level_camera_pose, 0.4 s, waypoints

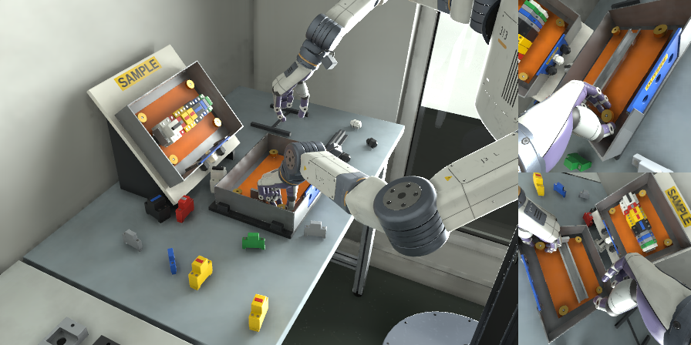R 85 645 1144, 14 99 3, -98 14 -15, 18, tips 15 24 124, 15 71 126, 7 44 74, -10 40 66, -21 39 59. L 56 796 958, 4 100 -5, 57 -6 -82, 27, tips 15 -26 125, 24 -68 125, 6 -68 125, -10 -40 66, -21 -39 60. Base. Camera 837, 0 59 81, 100 0 0
R521661536514599503402514485018t500500500i500500500m500500500r500500500l500500500 L514699489504600495557494418027t500500500i500500500m500500500r500500500l500500500 B500500500

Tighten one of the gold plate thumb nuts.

Rt500501500l501500500 L514699489503600495556494417004t500496499i500505500m500505500l501500500
